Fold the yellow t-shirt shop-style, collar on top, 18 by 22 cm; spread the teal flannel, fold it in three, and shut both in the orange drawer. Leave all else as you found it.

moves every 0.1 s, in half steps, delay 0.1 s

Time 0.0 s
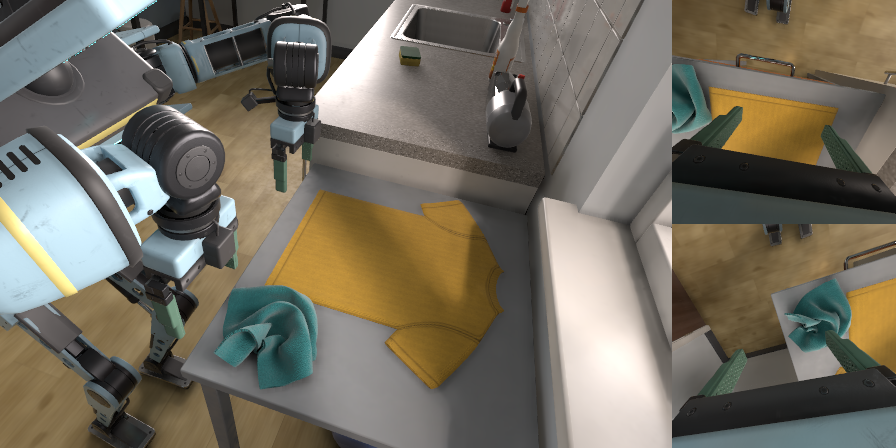C542 R464609335500600500535500594110e410566282 L488622422500600500536500593110e480578498

hold
B501501500
B503505501
B507511501
B511517502
B514521502
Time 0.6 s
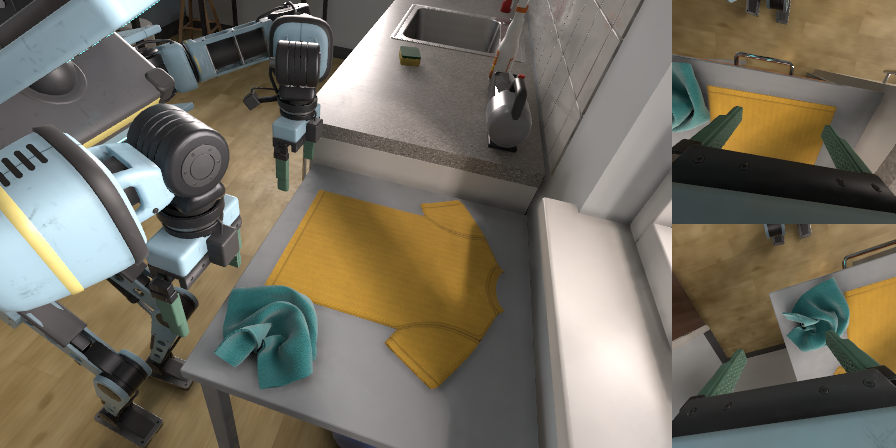C542 R466609336500600500535500594110e412566284 L489621423501600500536500593110e482578500

B517525502
B519529503
B521533503
B522535504
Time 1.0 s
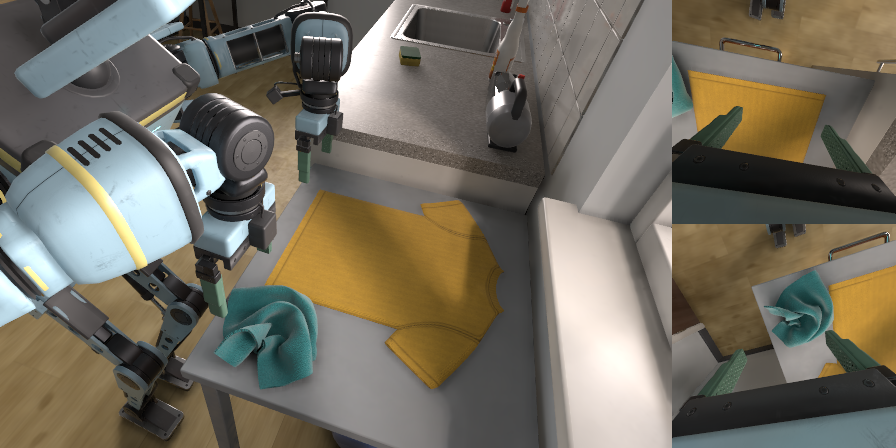C542 R477609344500600500534500594110e423566291 L500621431501600500535500594110e492578508

B524537504
B524537504
B524537503
B523536504
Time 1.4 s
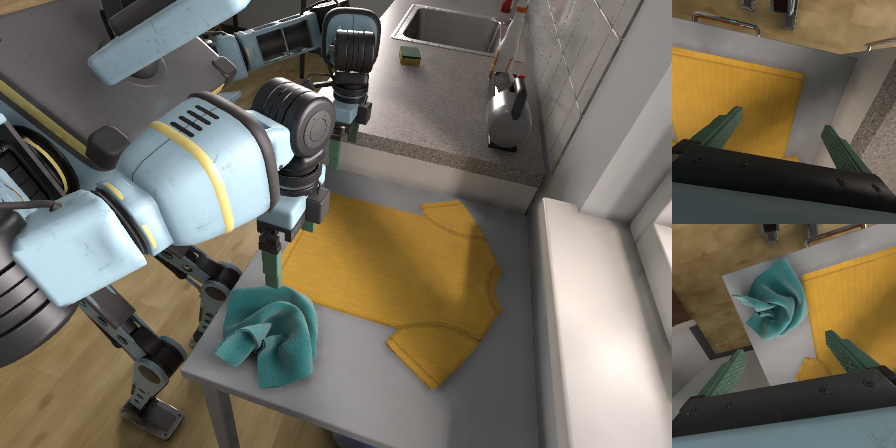C542 R493609357500600500533500594110e439566303 L515622444500600500534500594110e505578520

B522534504
B521532503
B519529502
B516525503
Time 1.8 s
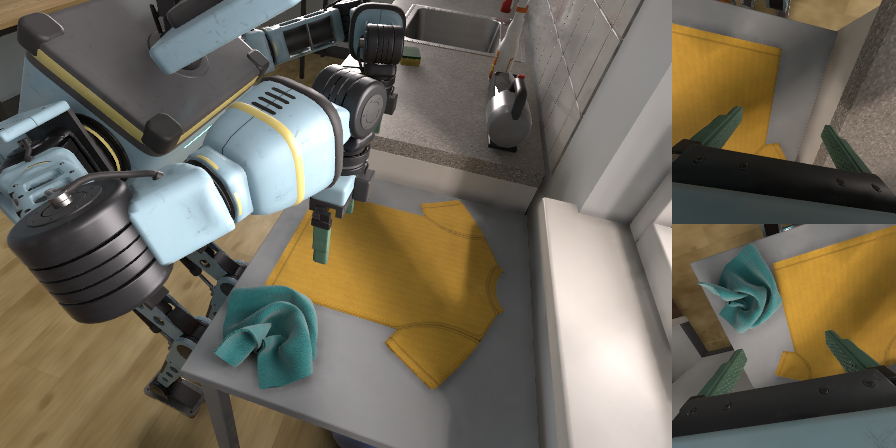C542 R508609368500600500532500595110e455566314 L528622456500600500533500594110e518578532

B513520503
B510515502
B507510501
B504505500
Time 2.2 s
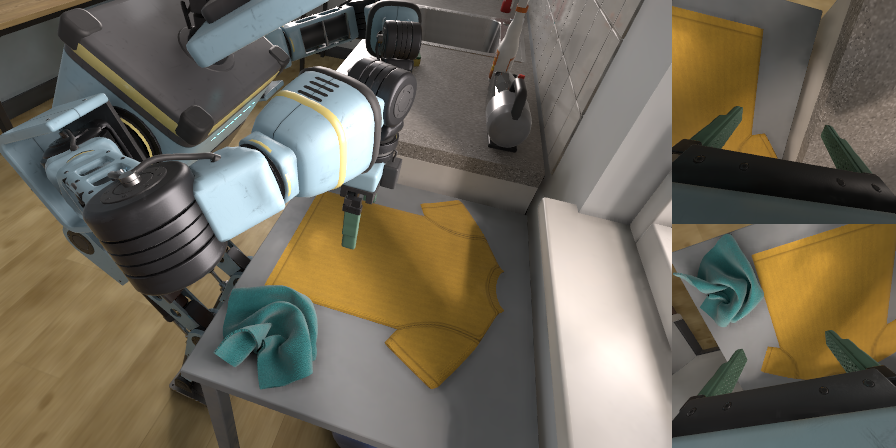C542 R517609376500600500532500595110e464566321 L537622464500600500532500595110e526578540

hold
hold
hold
hold
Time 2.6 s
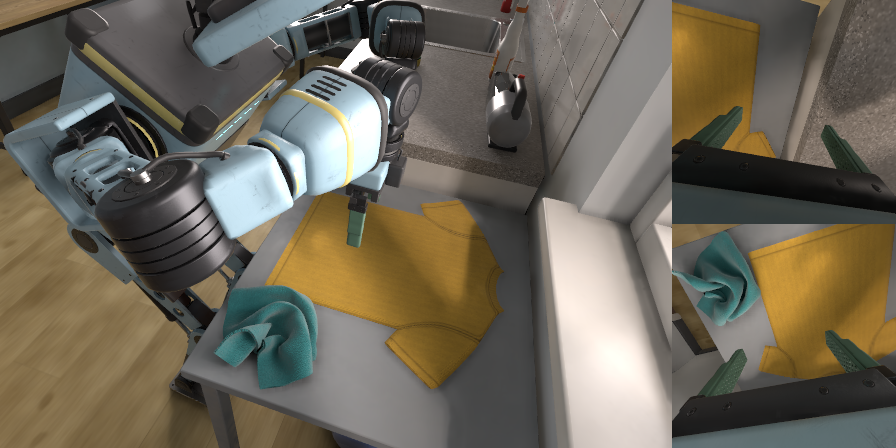C542 R518609377500600500532500595110e465566322 L538622464500600500532500595110e528578541

hold
hold
hold
E496500
E478501
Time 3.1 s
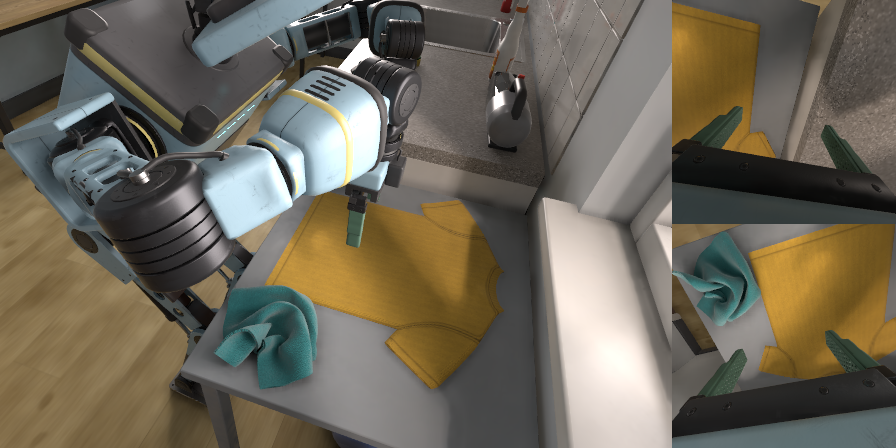C542 R518609377500600500532500595110e465566322 L538622464500600500532500595110e528578541

E453503
E435505
E437505
hold
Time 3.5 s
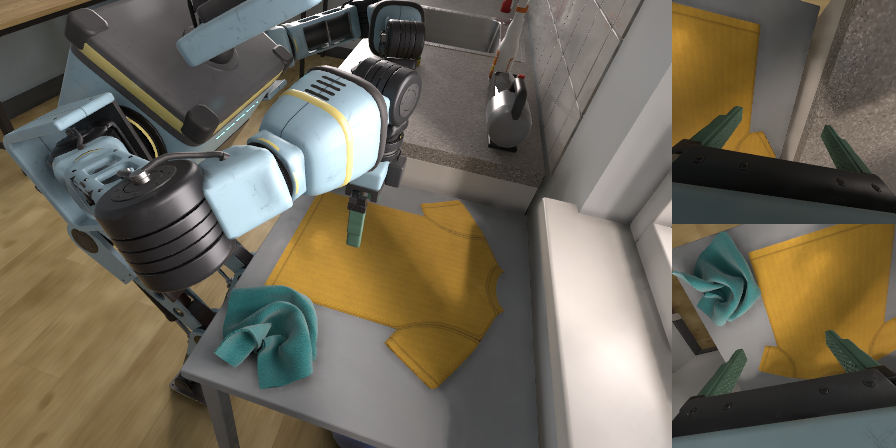C542 R518609377500600500532500595110e465566322 L538622464500600500532500595110e528578541

hold
hold
hold
hold
hold
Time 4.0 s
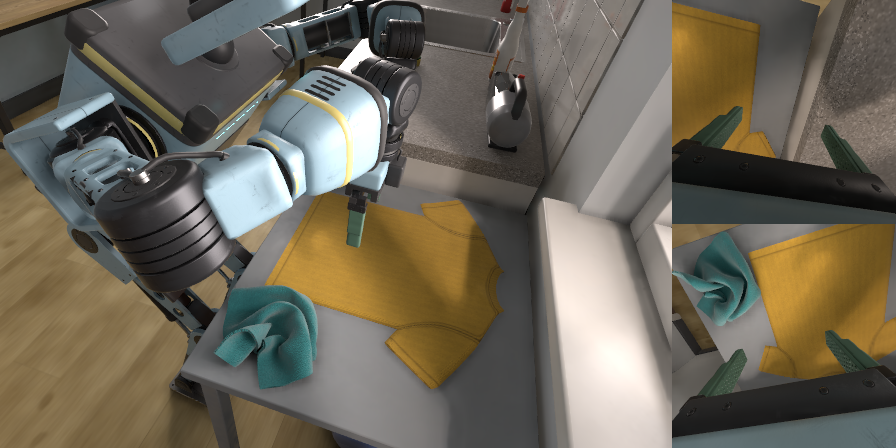C542 R518609377500600500532500595110e465566322 L538622464500600500532500595110e528578541

hold
R506500487503508501497 L488500483500492500496
R510502473507516502493 L477500465500482500492
R513504464508522504500 L471500453500478500500
R514504461508524504495 L468500452500476500496
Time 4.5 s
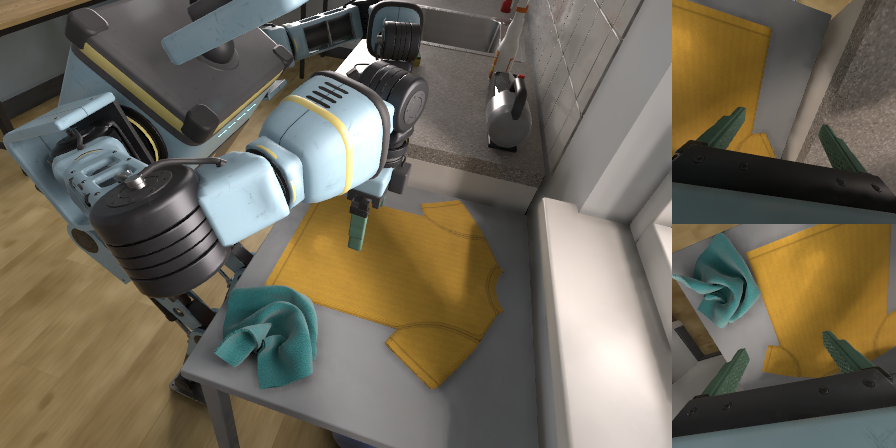C542 R519609374499600502537498593103e464567321 L536622461500600500526500596102e529577538

R517506463509524501500 L466502450500474500500
R517508462509526501495 L465502449500472500495e513480447
R517510463510526503500 L464502445500472500500e511476445
R517512463510528503495 L463502443500470500494
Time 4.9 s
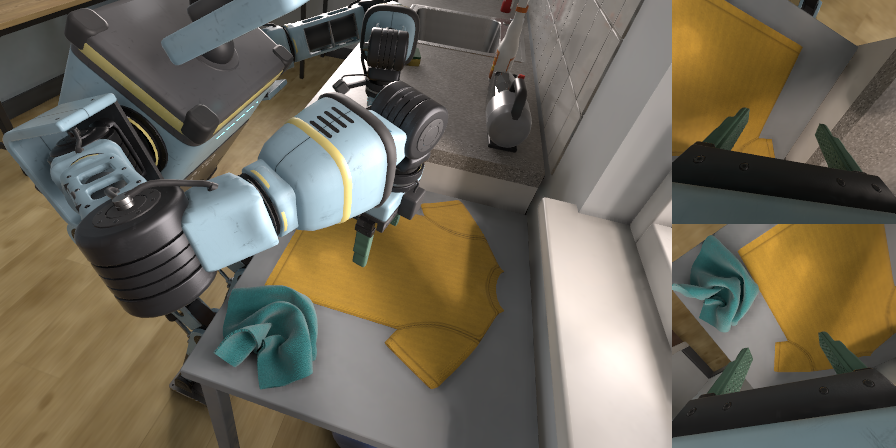C542 R523611365498600510555493583093e462570318 L528622449501600500505500600093e533574527

R519516462510528503500 L461504442498470501500
R519518464510530503494 L461504442498468501495
R519520464512530504500 L460504440500468500500
R519522464512530504495e492512490 L459506438500466500494e500482428
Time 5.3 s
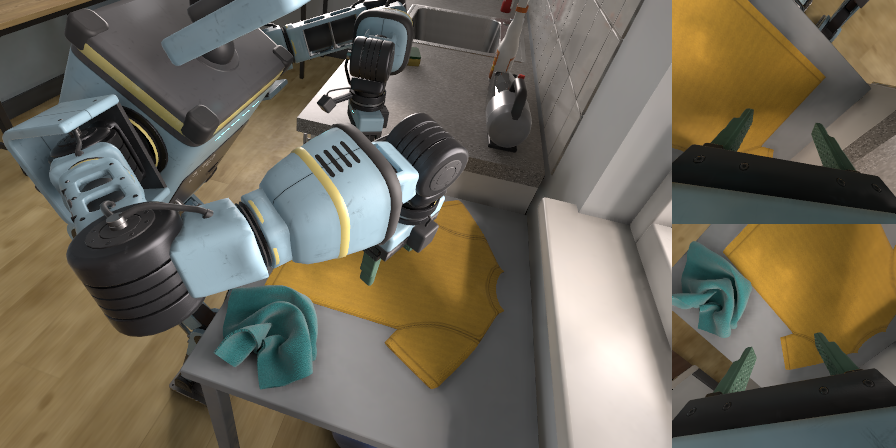C542 R527614357498598518572489568082e460574315 L520623436500600500482500598082e535570514

R520524466511532502500 L459506436500466500500e497478429
R521524468510532503494 L457506437498466501494e493480431
R521528469511532502500 L457508437498466501500
R522532473512532504494 L459510438500466500494
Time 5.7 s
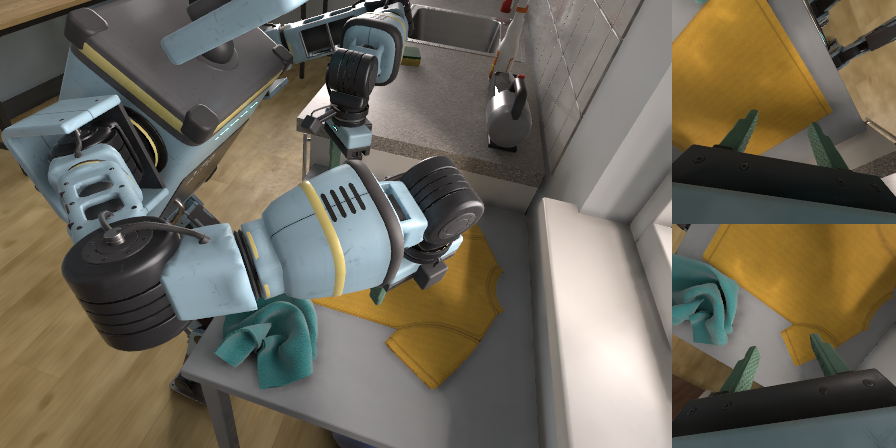C542 R532619350500597526586486549071e459577313 L510624423500600500458500591070e534566498

R523532475512532504500 L459510436500466500500
R521532476510532503495 L457514437500466500495
R522532478510532503500 L455518437498466501500
R523534481511532502495 L455522437498466501494e473494427
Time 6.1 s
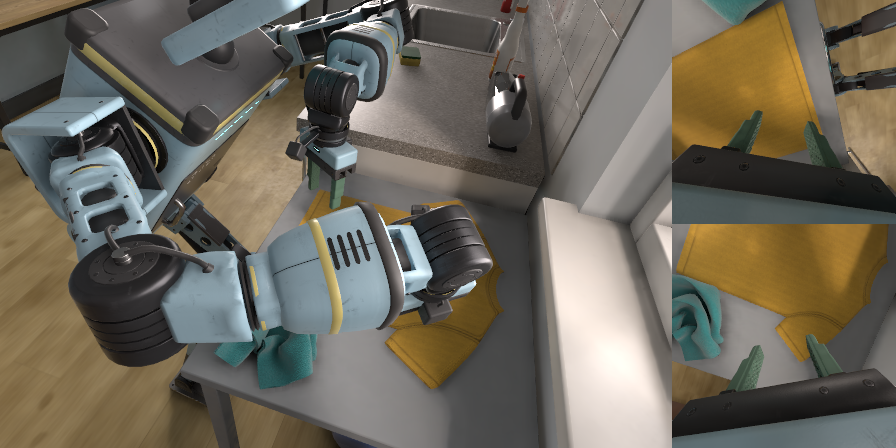C542 R537626345505594534596486526060e459581312 L501627409500600501436500577059e531564482

R523534486511530502500 L455528437500468500500
R521534486511530502495 L458532440500468500495
R521534488510530503500 L461536443498470501500
R520532491510526503500 L468534450498472501500
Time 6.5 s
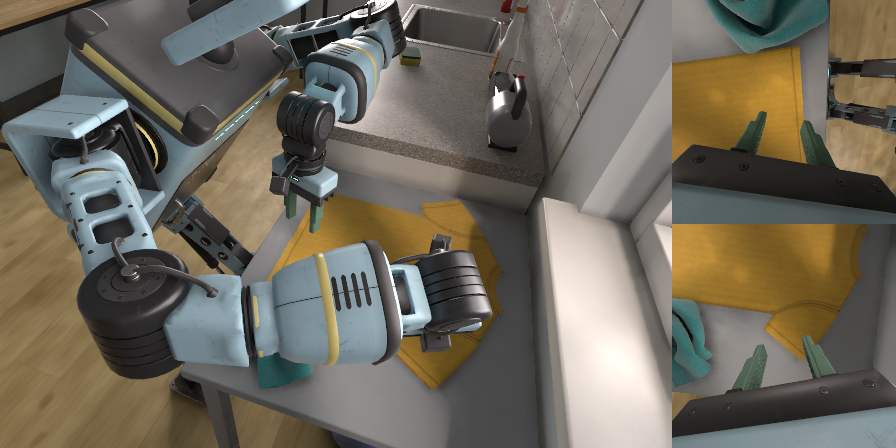C542 R541634342511591540599487502050e459586311 L492633396500600501419500559048e525564466

R513520495505516502500 L479522471500482500500e490526465
Le509540489
L500500500e516546499
Le516552499
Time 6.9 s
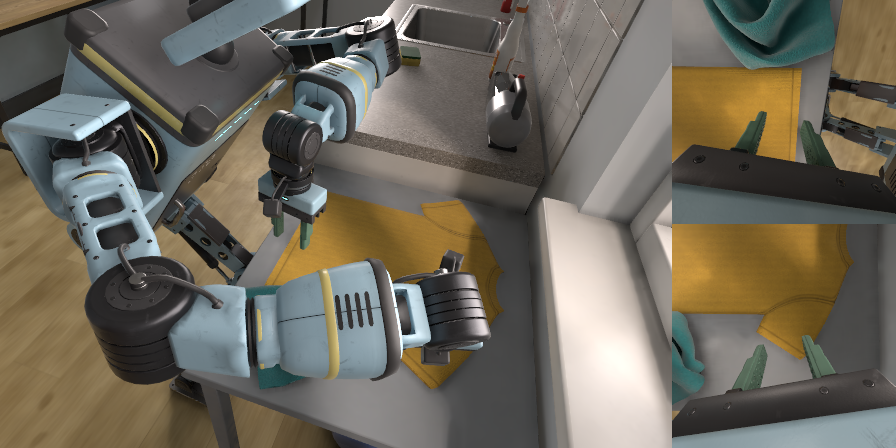C542 R544637341513590542599489492050e460589311 L488637390500600500414500550048e523570459

R502502499502502499497 L499502496499498498495e514554497
R508518497508510504500 L492518482500490500500
R511530496511516507500 L483530470500482500500
R508526497 L488524477500484500500e489524474
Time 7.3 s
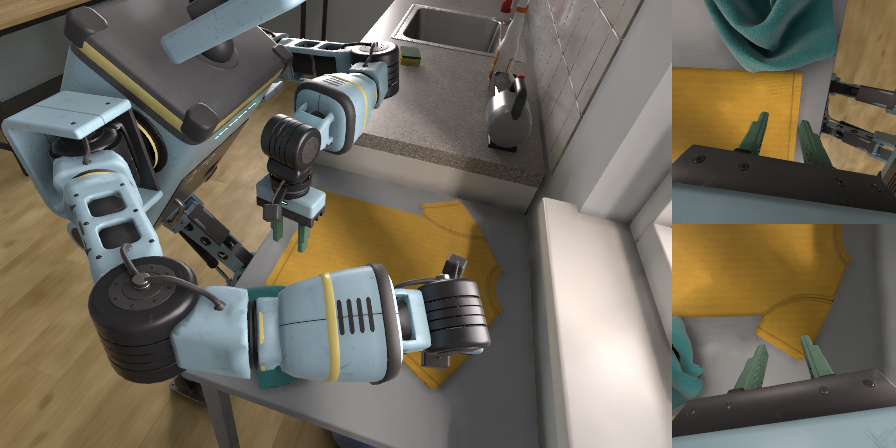C542 R545639341514589544599491487047e460589312 L487639388500600500411500546043e525580457

R504510499503504501500e503500501 L495508491e499534490
Le503536497
R504506501503504501497 L498510494500496500497e500536494
R508532497506512504500 L493530479500490500500e489534481
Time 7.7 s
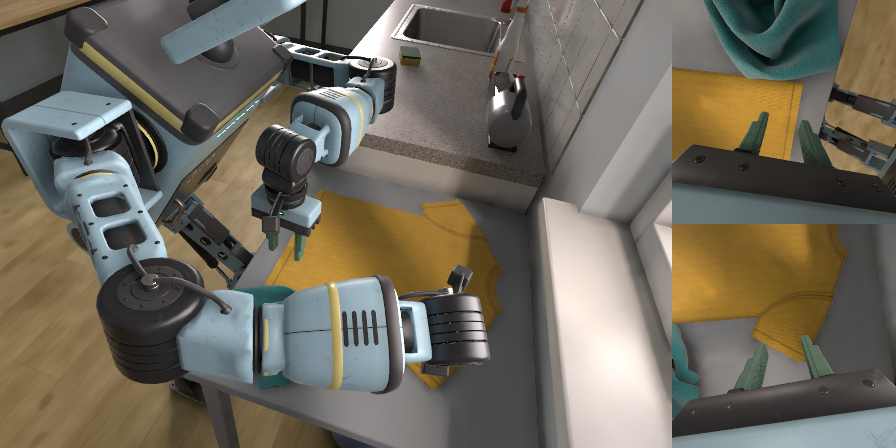C542 R546641340514588546598493483045e461590312 L486641386500600500409500541043e524587454

R509538497508514506500 L490534478500488500500e489544481
L494516487e491542486
R501506502 Le496544495
R500500500500502500500 L499502498e497534497
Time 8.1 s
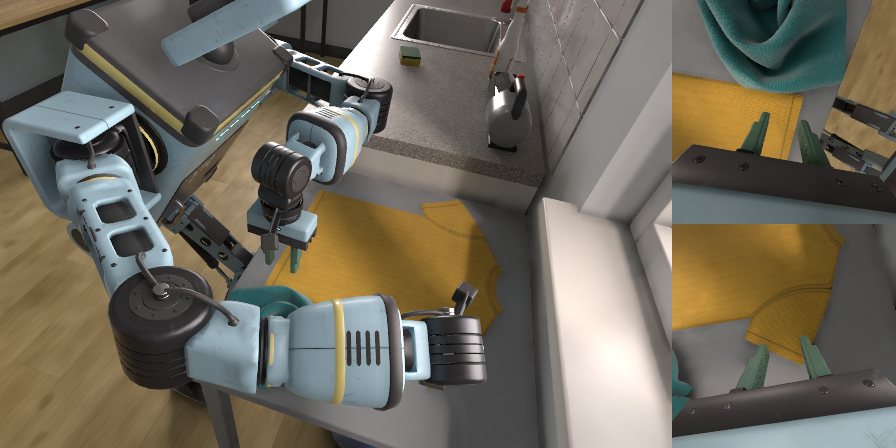C542 R547647340515586548597497476044e462594313 L485646382500600500406500535040e522596450

R504520499503508503497 L497526491500494500497e494530494
R509532497508512504500 L494542483499490498497e487528487
R508524497508510504500 L495532487
R502510499503504501500 L499512496500498500500
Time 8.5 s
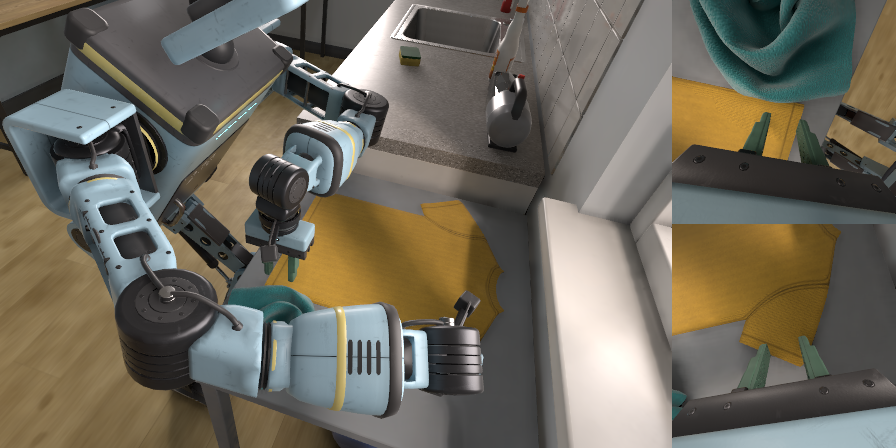C542 R548651340516585550595500470041e463595313 L484652380500600500405500531037e521602449

hold
hold
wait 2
R500504500 L500504500
R503508501 L500508500
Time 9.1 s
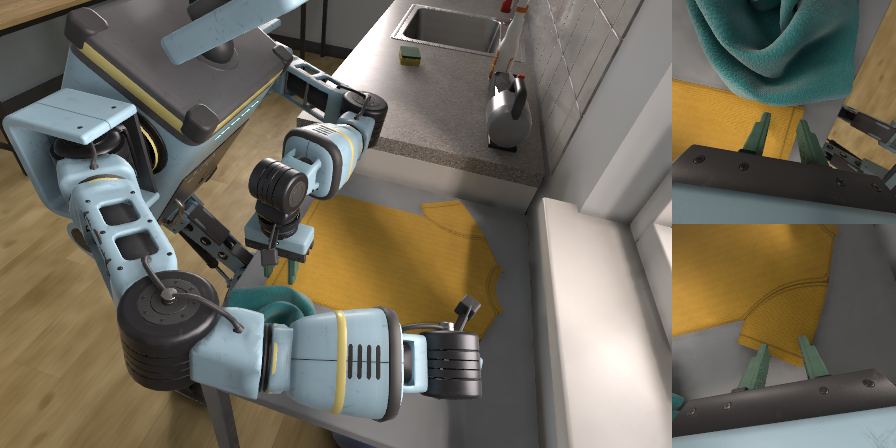C542 R548651340516585550595500469041e463596313 L484652380500600500405500531037e520603448

R503512503 L501512497
R504512505 L501512497
R501512504 L499512498
R501512504 L499512498500500500503
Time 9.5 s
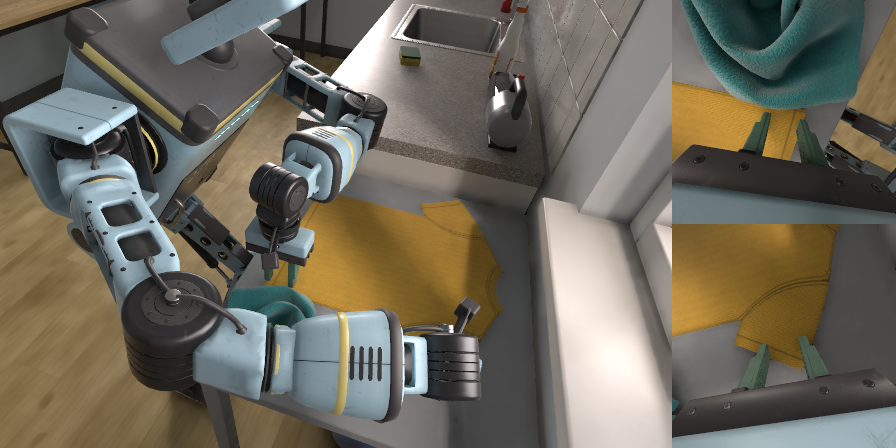C542 R549653340516585550595500469041e463597314 L484655380500600500405500531037e520604448

R503512503 L500512500
R503510503 L500510500
L500506500500500500497
R500508500
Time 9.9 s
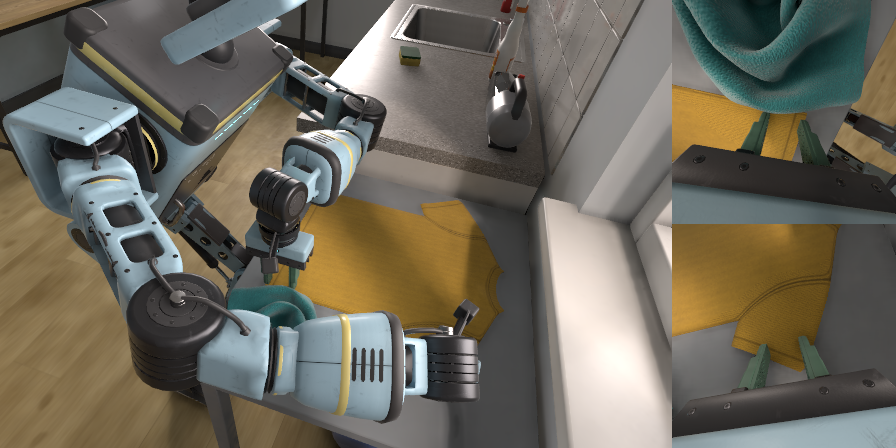C542 R549655341516585551595500469041e464598314 L484657380500600500405500531040e520605448

hold
hold
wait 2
R500506500500500500492 L502504499500500500493
R500506500500500500490 L506504498500500500490
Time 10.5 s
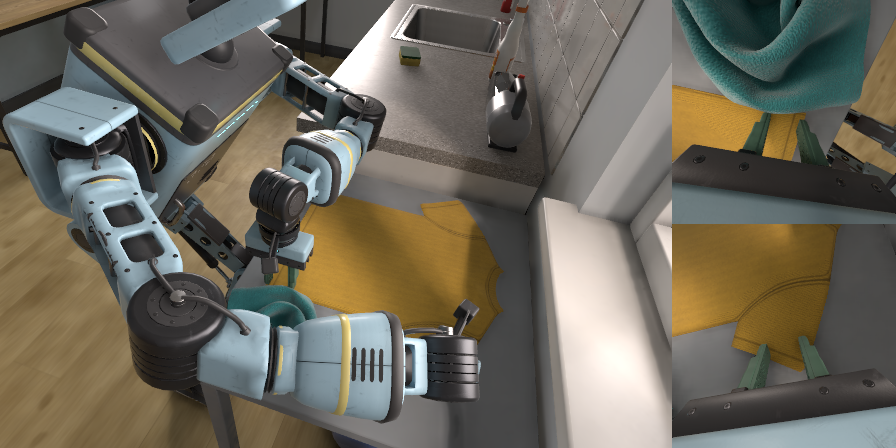C542 R549655341516585551595500469041e464598314 L484657380500600500405500531037e520605448

R500506500500500500490 L508504497
R499506498498500501490 L508504497500500500492
L508504497
R501506497500500500495 L506504498500500500496
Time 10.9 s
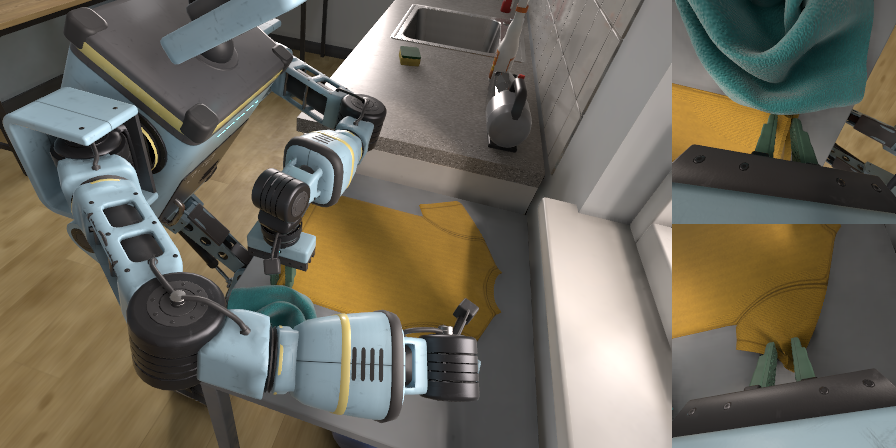C542 R549655341516585551595500469021e464598314 L485657379500600500405500531019e520605448

L508504497
R499506498500500500494 L508504497502500499494
L508504499
R499506498498500501497 L506504498500500500497
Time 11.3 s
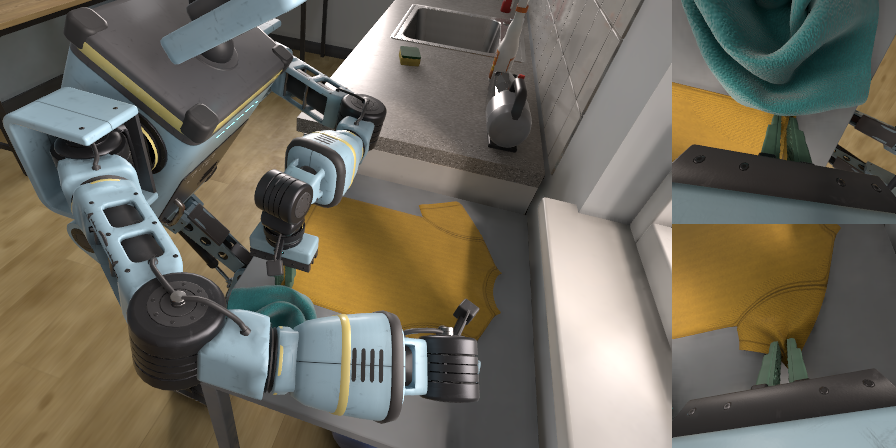C542 R549655341516584551595500470011e464598314 L486657379500600500405500531010e520605448

L508504497
R502506499500500500495 L506504498
L506504498
L508504499
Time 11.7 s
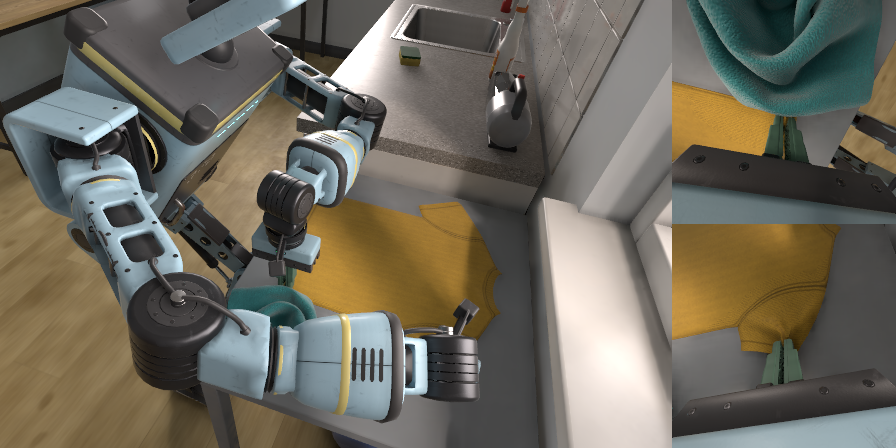C542 R549655341516584551595500470003e464598314 L487657378500600500405500531005e520605449

hold
hold
R499506498
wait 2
R503486508492502501500 L503494503494500502500
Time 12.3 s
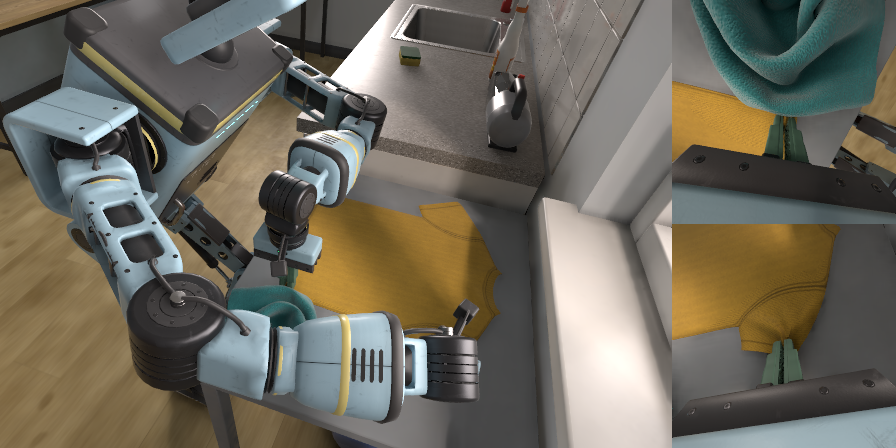C542 R549655341516584551595500470003e464598314 L487657378500600500405500531005e520605449

R507468519483502500500 L505486507487500505500
R511456526478500499500 L506482511482498504500
R510458528481500500500 L505482513482498504500
R510464528481500500500 L504482511483500506500
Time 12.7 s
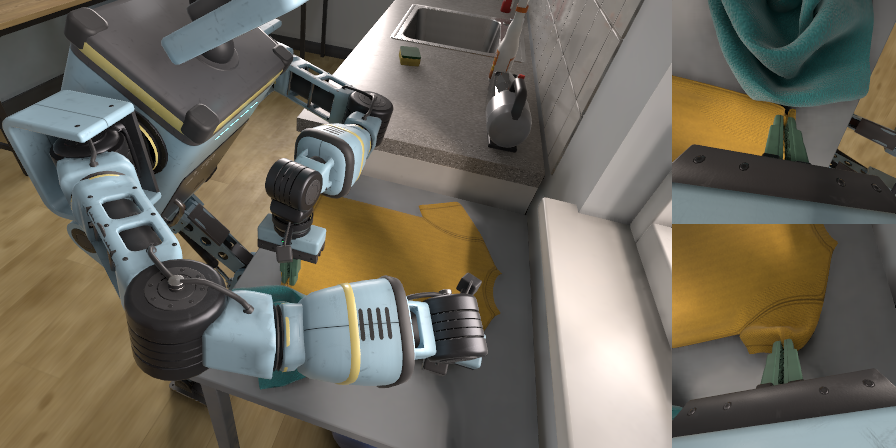C542 R551649345517590541595496469003e465593315 L488654380497599490405501530005e524605453

R510466530481500500500 L504484511484502508500
R512466534481500500500 L505484515483500506500
R512466536481502500500 L504484518483500506500
R514464540481502500500 L504484518483500506500
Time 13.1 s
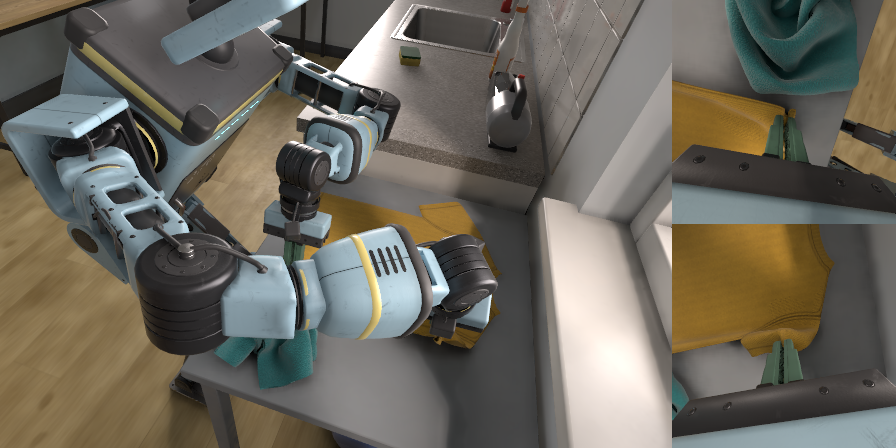C542 R553641352517595528595492470003e468586318 L489650383493597478405500531005e529607462

R515464543481502500500 L506484517483500506500
R514466546481502500500 L507486519483500506500
R516468547480502498500e526462540 L507486521483500506500
R516472545482502498500e528460543 L507488519483500506500
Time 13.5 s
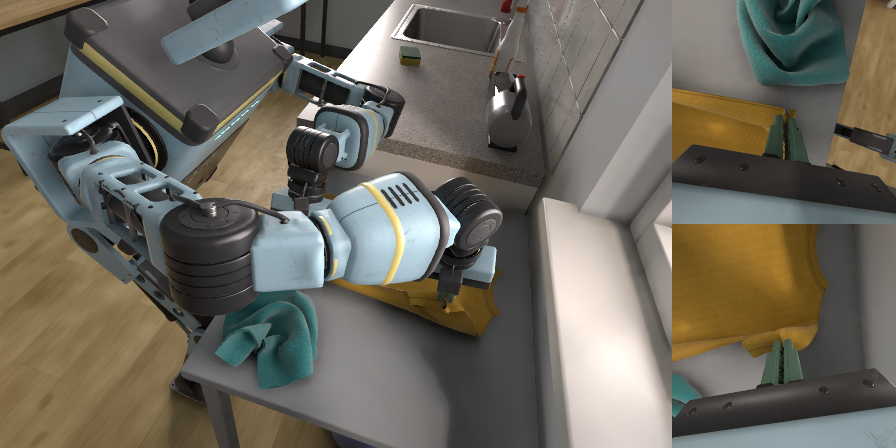C542 R556634361518597514594487469003e474579325 L491647387489593465405500531005e533610472

R516476545483502500500e529466547 L505490520483500506500
R515482543481504500500e526476546 L505492520483500506500
R514490542481504500500e527480548 L506496517483500506500
R513500538481504500500e527486548 L505500515483500506500
